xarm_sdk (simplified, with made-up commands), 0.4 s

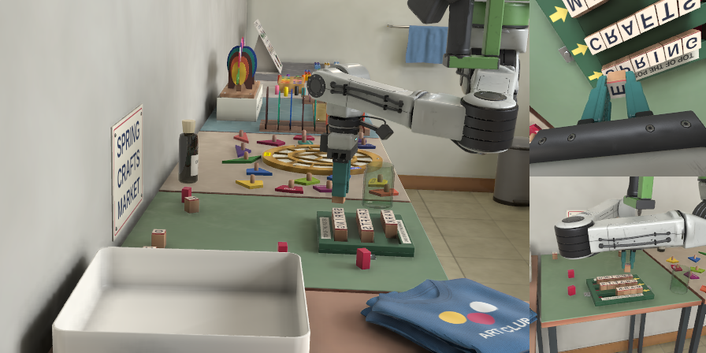R 645 122 88, 0 -1 -100, 23 97 0, 24. Base. Camera 769 1767 508, 2 -97 -24, -100 -3 3
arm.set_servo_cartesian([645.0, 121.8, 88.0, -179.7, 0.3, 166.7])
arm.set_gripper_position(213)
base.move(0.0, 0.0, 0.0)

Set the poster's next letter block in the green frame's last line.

arm.set_servo_cartesian([585.8, 177.4, 82.9, -179.7, -0.1, 120.6])
arm.set_gripper_position(0)
